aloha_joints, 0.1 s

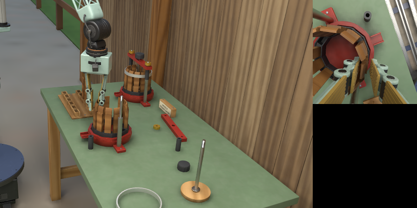R joints -12 53 96 1 31 64, 839 166 149, 0 0 -100, -80 -60 0, 25. Torso joints 239. Base. Camera 1955 -819 832, -57 72 -40, 76 65 9
[-0.201, 0.917, 1.679, 0.009, 0.545, 1.120, 0.14, 0.239, 0.000, 0.000, 0.000]

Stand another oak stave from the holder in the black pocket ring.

[-0.200, 0.871, 1.677, 0.009, 0.592, 1.120, 0.14, 0.239, 0.000, 0.000, 0.000]
